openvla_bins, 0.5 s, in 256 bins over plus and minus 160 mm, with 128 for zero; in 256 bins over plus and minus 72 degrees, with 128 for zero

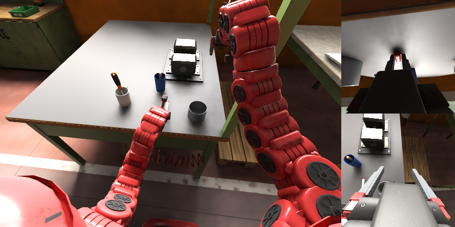R 216 -252 608, 20 0 98, 97 13 -20, 80. L -32 8 839, 7 0 100, -99 -9 7, 19. Camera 662, 0 -64 -77

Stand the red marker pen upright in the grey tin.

128 128 128 128 128 128 255 131 110 107 128 129 118 1
